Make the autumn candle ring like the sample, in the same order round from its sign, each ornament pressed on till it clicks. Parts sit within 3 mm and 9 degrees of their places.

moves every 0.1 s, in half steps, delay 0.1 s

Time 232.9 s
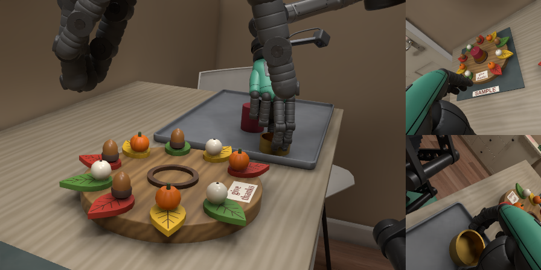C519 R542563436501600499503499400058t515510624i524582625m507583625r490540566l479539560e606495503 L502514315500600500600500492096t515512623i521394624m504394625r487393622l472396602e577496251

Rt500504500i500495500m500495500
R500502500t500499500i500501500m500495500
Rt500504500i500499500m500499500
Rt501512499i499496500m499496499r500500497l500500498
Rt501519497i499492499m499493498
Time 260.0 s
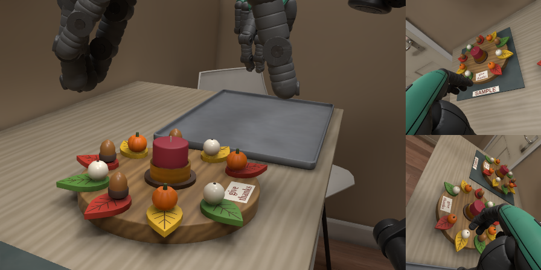C519 R532527421501600500438501421060t515509624i523584625m507584625r490540566l479539560e600497502 L502514315500600500600500492096t515512623i521394624m504394625r487393622l472396602e577496251

hold
hold
hold
hold
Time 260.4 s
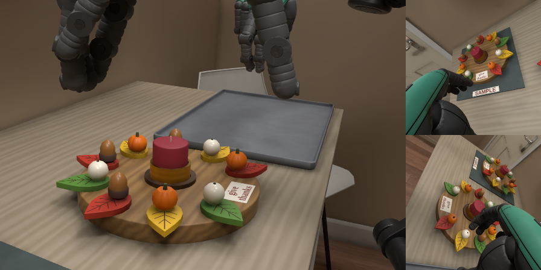C519 R532527421501600500438501421060t515509624i523584625m507584625r490540566l479539560e600498502 L502514315500600500600500492096t515512623i521394624m504394625r487393622l472396602e577496251

done
